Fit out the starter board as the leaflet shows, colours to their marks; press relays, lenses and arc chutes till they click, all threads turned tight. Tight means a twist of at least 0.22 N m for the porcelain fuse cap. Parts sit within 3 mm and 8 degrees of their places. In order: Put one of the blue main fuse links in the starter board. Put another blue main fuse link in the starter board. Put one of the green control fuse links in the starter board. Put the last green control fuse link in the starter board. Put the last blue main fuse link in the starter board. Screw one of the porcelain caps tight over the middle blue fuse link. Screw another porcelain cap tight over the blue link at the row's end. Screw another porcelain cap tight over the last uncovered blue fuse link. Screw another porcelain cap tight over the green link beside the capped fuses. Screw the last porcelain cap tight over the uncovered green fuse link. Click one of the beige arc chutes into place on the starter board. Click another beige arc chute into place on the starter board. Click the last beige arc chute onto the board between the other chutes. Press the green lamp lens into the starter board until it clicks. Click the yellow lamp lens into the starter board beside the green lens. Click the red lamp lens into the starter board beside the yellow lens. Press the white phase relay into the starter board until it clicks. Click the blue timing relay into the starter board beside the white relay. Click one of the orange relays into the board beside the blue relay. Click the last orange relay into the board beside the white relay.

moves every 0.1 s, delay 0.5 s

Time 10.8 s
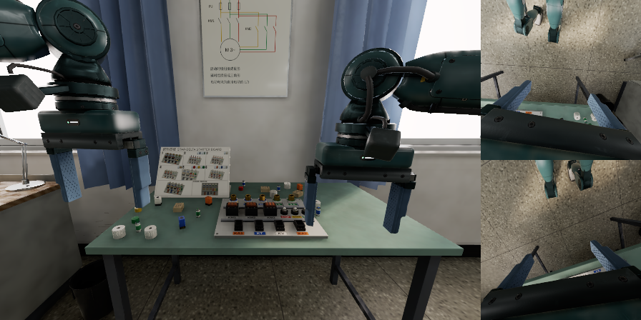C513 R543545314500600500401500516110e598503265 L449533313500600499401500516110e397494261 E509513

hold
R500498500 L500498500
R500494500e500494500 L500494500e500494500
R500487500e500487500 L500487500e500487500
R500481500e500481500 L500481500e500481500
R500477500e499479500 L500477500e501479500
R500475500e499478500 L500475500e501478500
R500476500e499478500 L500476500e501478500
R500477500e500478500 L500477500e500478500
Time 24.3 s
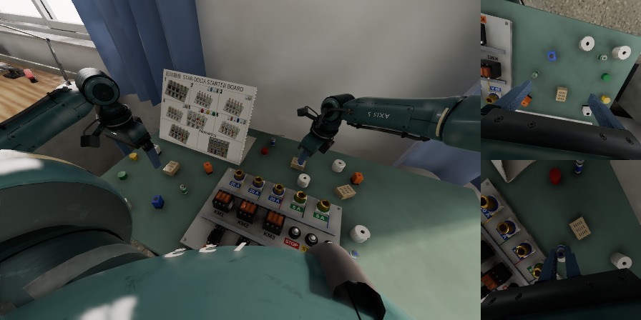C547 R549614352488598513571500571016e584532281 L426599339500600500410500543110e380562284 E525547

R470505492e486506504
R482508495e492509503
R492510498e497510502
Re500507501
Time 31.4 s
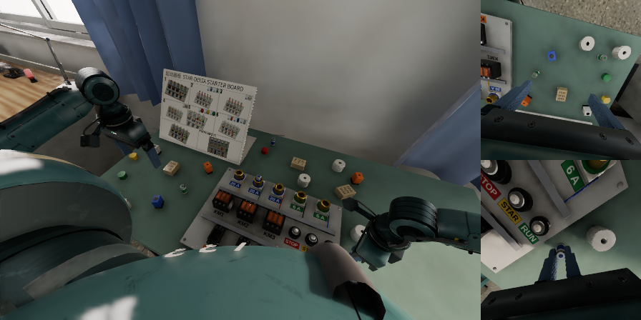C547 R575631283500600500571500571016e625539240 L427599339500600500410500543110e380562284 E525547

R463497545e469499550
R460500549e462502551
R460501548
R460499549
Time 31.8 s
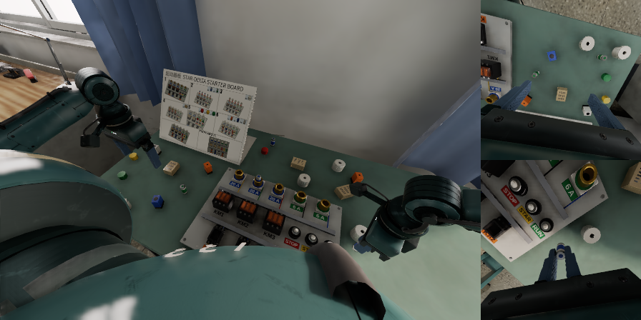C547 R572617286500600500571500571016e624533240 L427599339500600500410500543110e380562284 E525547

R460499548
R463500545
R467501540
R473503533
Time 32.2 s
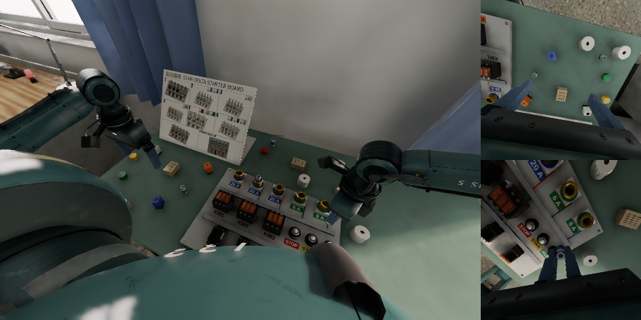C547 R558615304500600499571501571016e612532260 L427599339500600500410500543110e380562284 E525547

R479505526
R489508515
R495510507
R500508502
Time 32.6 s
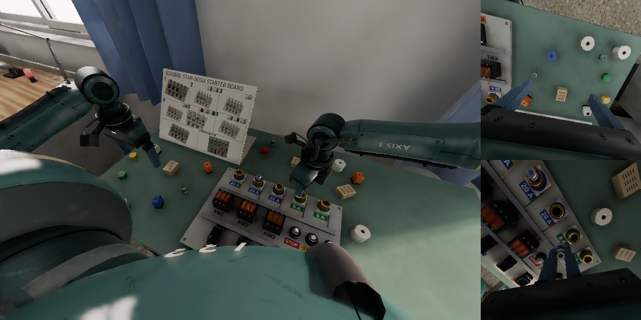C547 R542614323500600499571501571016e595535275 L427599339500600500410500543110e380562284 E525547

R500503501501500500500
hold
hold
hold
